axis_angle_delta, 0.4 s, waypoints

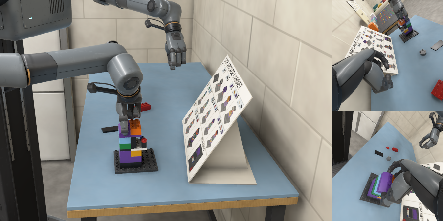R 445 -80 126, 1 -2 -100, -37 93 -2, 37, tips 16 11 116, 27 85 118, 6 45 64, -14 43 56. L 418 330 191, 1 1 -100, -64 77 0, 7, tips 17 -30 107, 25 -63 108, 6 -44 75, -13 -40 67. Base. Camera 953 -978 617, -36 85 -39, 92 40 2

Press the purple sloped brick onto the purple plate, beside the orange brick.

right position: -0.1 -0.1 0.7; rotation: -0.70 -0.56 0.44 0.6; gripper: 4.1; thumb: 0.0 -0.2 0.7; index: 0.1 0.6 0.6; middle: 0.0 0.0 0.1; ring: 0.0 0.0 0.1
left position: 0.0 -0.1 0.1; rotation: 0.42 0.84 0.35 0.3; thumb: 0.0 0.0 0.0; index: 0.0 0.1 0.0; middle: 0.0 0.0 0.0; ring: 0.0 0.0 0.0
base: 0.0 0.0 0.0
